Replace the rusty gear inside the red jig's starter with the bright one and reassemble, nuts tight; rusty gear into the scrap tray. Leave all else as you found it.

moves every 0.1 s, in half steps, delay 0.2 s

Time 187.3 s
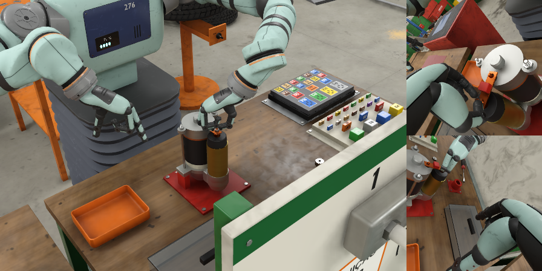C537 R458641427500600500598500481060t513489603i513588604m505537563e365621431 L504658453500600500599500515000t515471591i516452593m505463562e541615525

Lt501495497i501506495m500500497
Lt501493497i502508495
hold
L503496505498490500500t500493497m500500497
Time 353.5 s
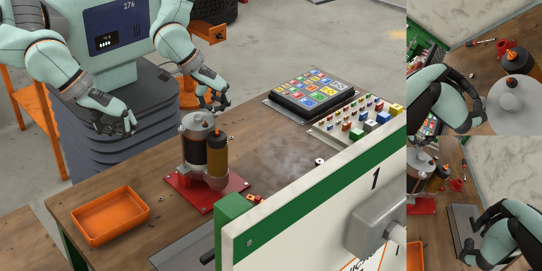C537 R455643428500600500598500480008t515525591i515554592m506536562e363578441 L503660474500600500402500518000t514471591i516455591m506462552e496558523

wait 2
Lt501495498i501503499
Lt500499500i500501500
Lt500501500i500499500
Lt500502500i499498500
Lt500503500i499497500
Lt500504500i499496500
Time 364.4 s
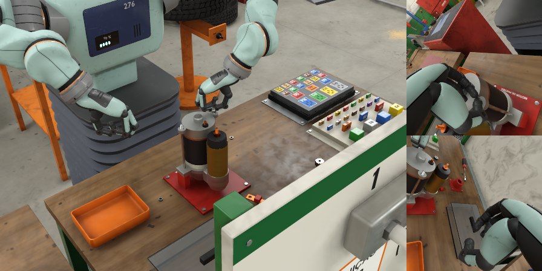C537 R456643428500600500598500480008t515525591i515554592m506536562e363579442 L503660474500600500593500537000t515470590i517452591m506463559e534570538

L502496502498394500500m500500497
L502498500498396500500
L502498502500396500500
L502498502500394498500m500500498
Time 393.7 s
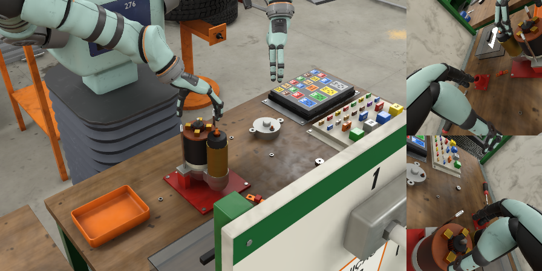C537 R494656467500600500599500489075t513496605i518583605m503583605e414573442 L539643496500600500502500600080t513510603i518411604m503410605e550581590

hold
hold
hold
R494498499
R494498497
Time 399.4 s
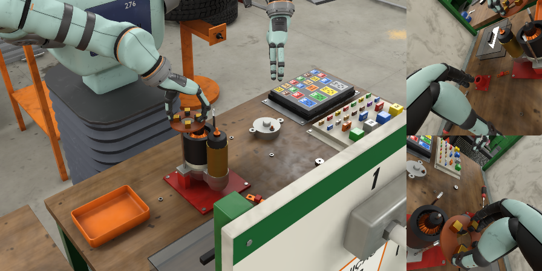C537 R486650449500600501600500507052t513506605i518574605m503567605e396576436 L539643496500600500502500600080t513510603i518411604m503410605e550581589

R477582451498484502500
R481592460498486500500
R482594464498488500500e500574480
R481596462498488500500e501578484 Le499496496
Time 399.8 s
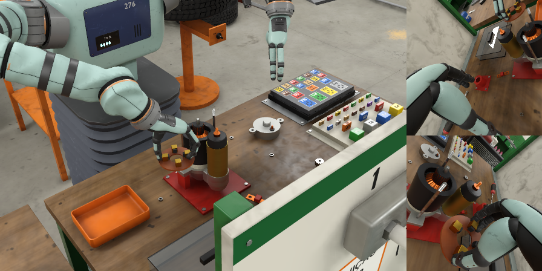C537 R481667436500600501598500521052t513506605i518574605m503567605e392594429 L539643496500600500502500600080t513510603i518411604m503410605e550581590

R481596462500488500500e503586486
R484586466500490500500e503578493
R486580477498492500500e509570496
R492562486498494498500e506554499
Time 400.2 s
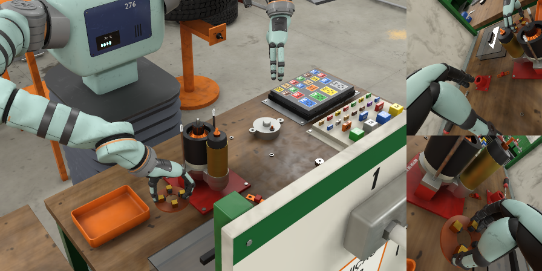C537 R478689428500600501596500529052t513506605i518574605m503567605e392611426 L539643495500600500502500600080t513510603i518411604m503410605e550580589

R497544495
R498524500
R498510502
R498502502
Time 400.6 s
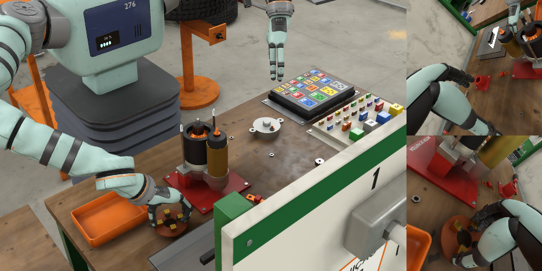C537 R477700426500600501595499532052t513506605i518574605m503567605e393619426 L539643495500600500502500600080t513510603i518411604m503410605e550580589

hold
hold
hold
hold
R500496502
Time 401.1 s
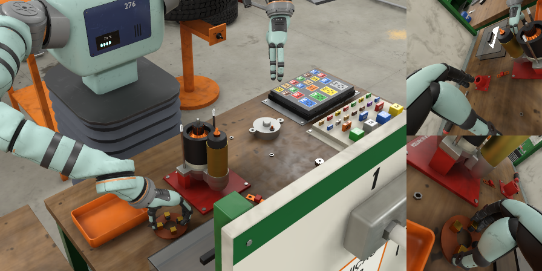C537 R477700426500600500595499532052t513506605i518574605m503567605e393620426 L539643495500600500502500600080t513510603i518411604m503410605e550580589

hold
R500496502
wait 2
Rt502513499i498488500
Rt500504500i499496500m501500500
Rt500499500i500501500m500501500
Rt500499500i501501500m500502500
Rt500498500i500502500m500503500
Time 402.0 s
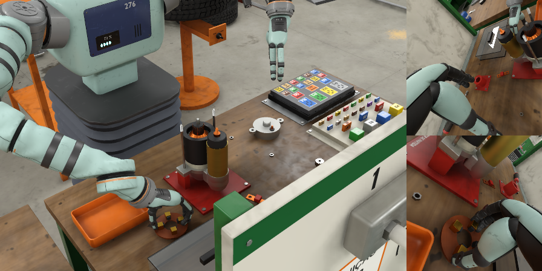C537 R477700426501600500595499532053t514506605i518575605m503567605e393620426 L539643495500600500502500600080t513510603i518411604m503410605e550580589

Rt500498500i500502500m500503500
Rt500494500i500505500m500507500
Rt499492500i500508500m500514500
Ri500505500m500512500
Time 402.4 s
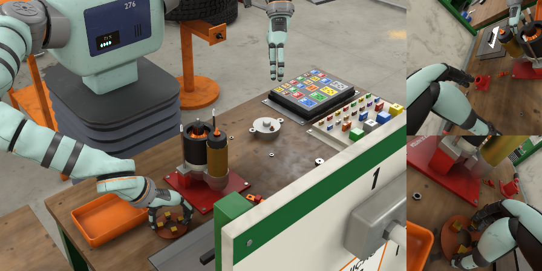C537 R477700426501600500595499532058t513503605i518577605m503570605e393620426 L539643496500600500502500600080t513510603i518411604m503410605e550580589

Ri499501500
L496498501
R500492502 L489498496
R500486502 L478500490
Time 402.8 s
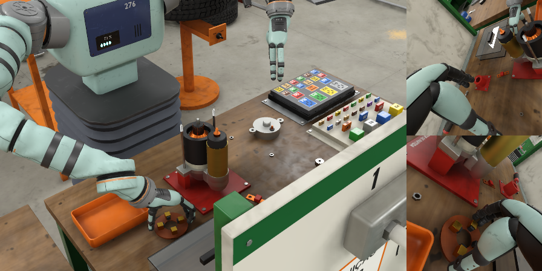C537 R477700426501600500595499532074t512496605i518583606m503582605e393620426 L539643496500600500502500600080t513510603i518411604m503410605e550580589

R498476502 L459502478498502500500
R494462501500502500500 L441506466498504500500
R487442502500506500500 L427508458500504500500
R479426504500512500500 L418508452500504500500
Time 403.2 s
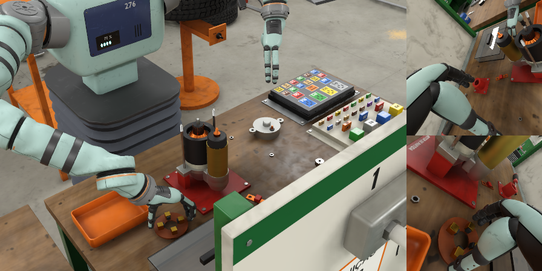C537 R477697426500600500595500532074t512496605i518582606m503582605e392617426 L533643492500600500503500600080t513510603i518411604m503410605e550578582

R469414504500520500500e466424508 L414508451500504500500
R462404505500526500500e457414514 L414510451500504500500
R458398506500528500500e449416523 L414510451498506500500
R456398508502530502500 L415512453
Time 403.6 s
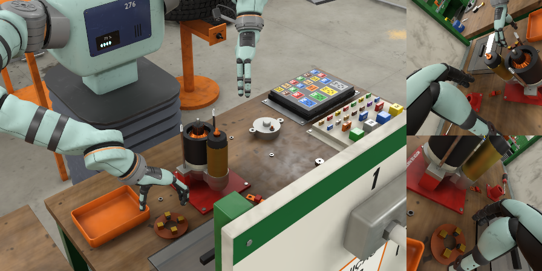C537 R472680426501600500598499520074t512496605i518582606m503582605e383600428 L516646481500600501506499600080t513510603i518411604m503410605e546573563

R456400508502530502500 L427522458498504502500
R458398506500530500500 L438528462498504502500e474510424
R462406507500528500500 L456540475
R466418508502524502500 L474544487500502500500
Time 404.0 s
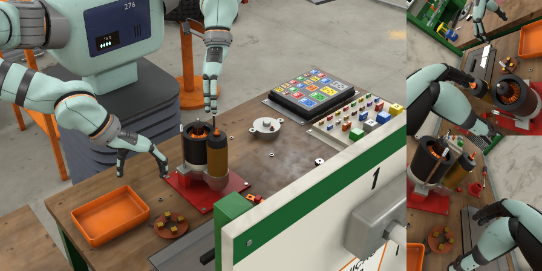C537 R462659427501600500600499498074t512496605i518582606m503582605e370586435 L498651470500600500510500600080t513510603i518411604m503410605e540573544

R477440506502518502500 L489540496
R487462504500510502500 L498526500
R495480503500504502500 L502512502
hold
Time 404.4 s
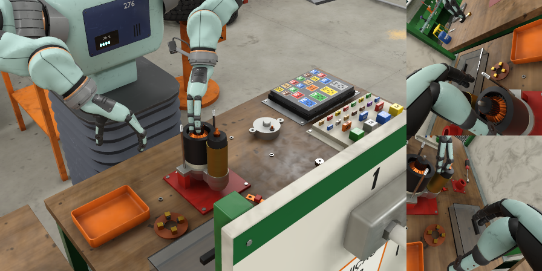C537 R456644428501600500598499481074t512496605i518582606m503582605e362582440 L493660467500600501511499599080t513510603i518411604m503410605e540579537

R499496504500500500500
hold
hold
R500498502
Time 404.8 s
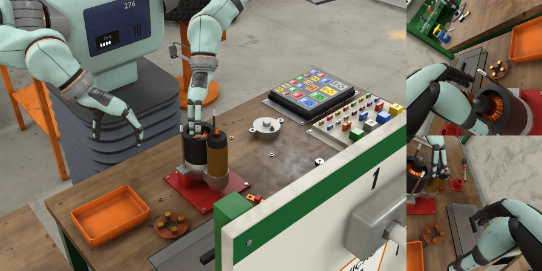C537 R456642428500600500598500480074t512496605i518582606m503582605e361582440 L493661467500600500511500599080t513510603i518411604m503410605e540579537

L503498505
L505498505
hold
hold
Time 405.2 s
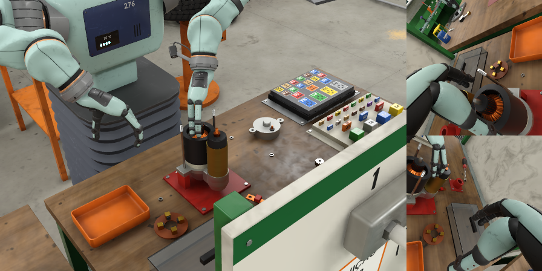C537 R455642428500600500598500480074t512496605i518582606m503582605e361582440 L493661467500600500511500599080t513510603i518411604m503410605e540579537

hold
L500502502
L500508502
L501516504
L499522504
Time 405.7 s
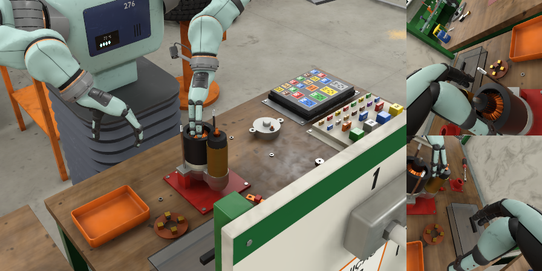C537 R455642428500600500598500481074t512496605i518582606m503582605e361582440 L493662467500600500511500599080t513510603i518411604m503410605e540580537

L499522504
L500520502
L500512502
L499506504
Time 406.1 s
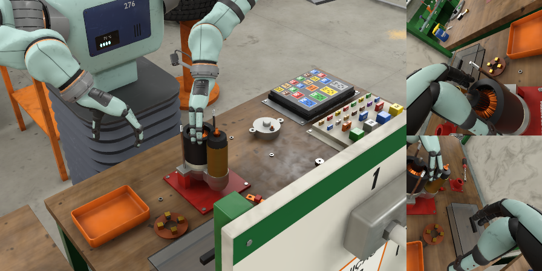C537 R455642428500600500598500481074t512496605i518582606m503582605e361582440 L494667467500600500511500599080t513510603i518411604m503410605e542585535

hold
hold
Lt500498501i500503501m501503500
Lt500496501i500505501m501505500
Lt500495501i500505501
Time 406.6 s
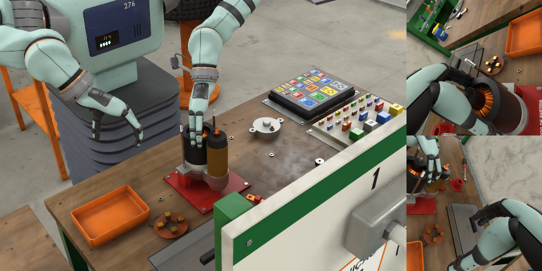C537 R455642428500600500598500481074t512496605i518582606m503582605e361582440 L493668467500600500511500599080t513510603i518412605m503411605e542586535

Lt500495501i500499500m500505500
L501498504m500505500
Lt500502500i500497499m500505500
Lm499500500
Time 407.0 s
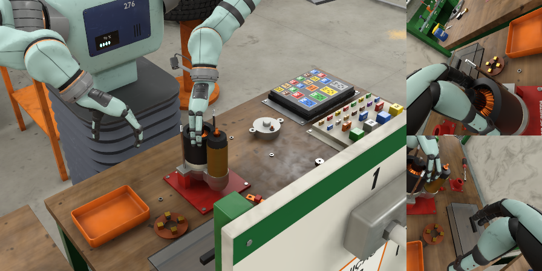C537 R455643428500600500598500480074t512496605i518582606m503582605e361582440 L493668467500600500511500599077t513506604i518414605m504417605e542585535

Lt500489502i500507502m500504500
Lt500473503i499516503m500509500
Lt501462500i499524503m500514500
hold
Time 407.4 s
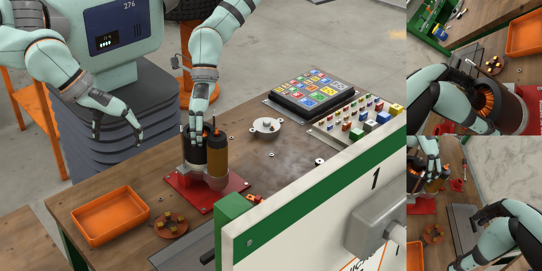C537 R455642428500600500598500481074t512496605i518582606m503582605e361582440 L493668467500600500511500599073t513503605i518416606m503418605e542586535

Lt501465499i499523502m500514499
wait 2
L502494502m501514499
L501490504
L499480504
L499472504
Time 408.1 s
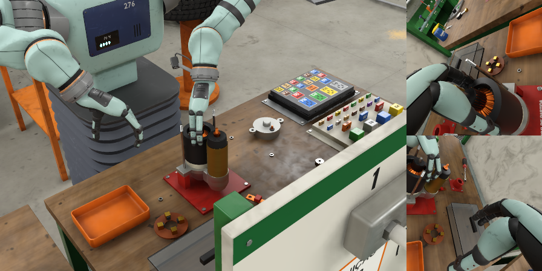C537 R455643428500600500598500481074t512496605i518582606m503582605e361582440 L494668467500600500511500599070t513501606i518418606m503419605e542585535

L499470504498500500500
L497470504
L497478504
hold
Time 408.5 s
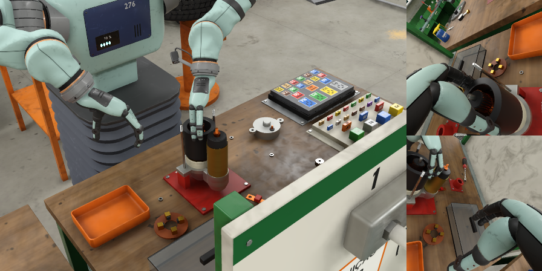C537 R455642428500600500598500481074t512496605i518582606m503582605e361582440 L494663467500600500511500599070t513501606i518418606m503419605e541582537

hold
L502484502
L500472502
L499454504e486466512
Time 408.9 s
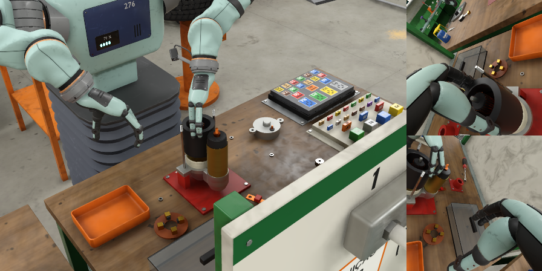C537 R456643428500600500598500481074t512496605i518582606m503582605e361582440 L494662467500600500511500599070t513501606i518418606m503419605e541581537

L499438504e484456519
L499424504e481452525
L499418504t499465499e482454529
L501418506e486460532
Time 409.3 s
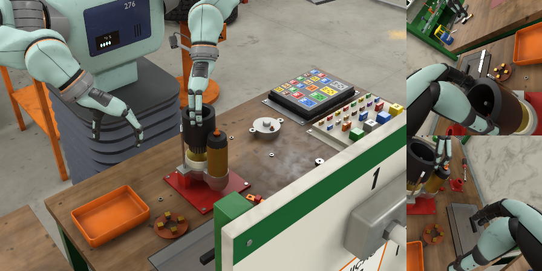C537 R455642428500600500598500481074t512496605i518582606m503582605e361582440 L494651467500600500511500599070t513501606i518418606m503419605e538572542

L506424509e493468535
L522438523500498500500e506482544
L540456536500496500500e518494556
L561478552500494500500e529508571
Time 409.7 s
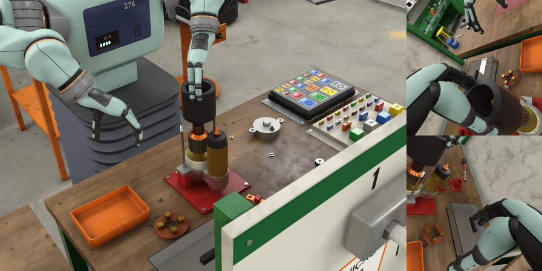C537 R455643428500600500598500481074t512496605i518582606m503582605e361582440 L496636469500600500510500599070t512502606i518418606m503419605e537565550

L574496563500492500500t502465499e536520578
L570518562500494500500e534528569
L557542552500496500500
L540568538500496498500
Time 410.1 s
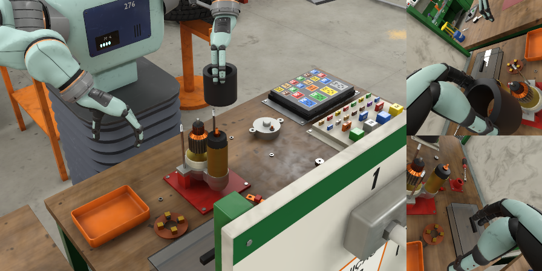C537 R456642428500600500598500481074t512496605i518582606m503582605e361582440 L510636481500600499506501600070t511502606i518418606m503419605e544568567

L526586525502496498500
L517596517t503465499
L515600515500498500500
L513600515
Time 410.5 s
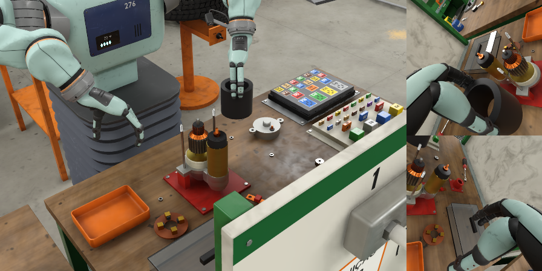C537 R456642428500600500598500480074t512496605i518582606m503582605e361582440 L517655487500600500503500600070t512502606i518418606m503419605e550578569

L511596516
L510586514
L506574509e515560487
L501554506500498500500e509542483
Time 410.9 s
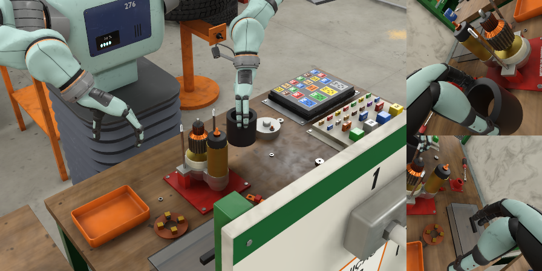C537 R456642428500600500598500480074t512496605i518582606m503582605e361582440 L521677489500600500503500600070t513502606i518418606m503419605e556594566

L499532504
L500512502
L497502504
hold
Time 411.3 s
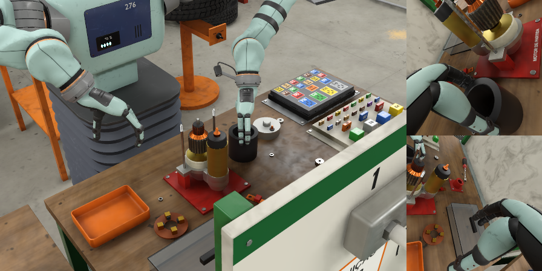C537 R456642428500600500598500481074t512496605i518582606m503582605e361582440 L521687490500600500502500600070t513502606i518418606m503419605e558602564

L498494502
hold
hold
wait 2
L497494504
